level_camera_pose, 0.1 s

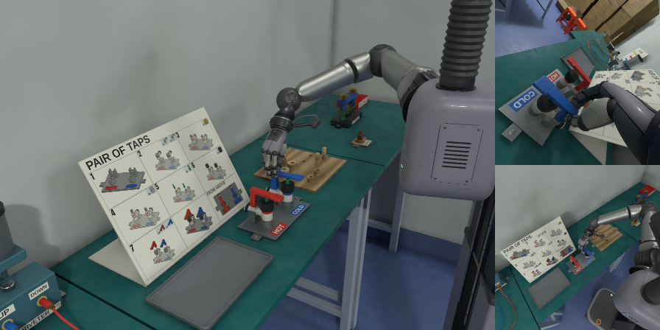R 65 531 1057, 0 100 -3, -53 -2 -85, 15, tips 12 25 105, 20 52 105, 6 53 105, -9 37 46. Base. Camera 639, -1 43 90, 100 3 0
R516633514500600497447498415015t500500500i500500500m500500500r500500500 B500500500

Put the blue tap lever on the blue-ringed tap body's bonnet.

R516633514500600497447498415019t499498500i500504500m500504500
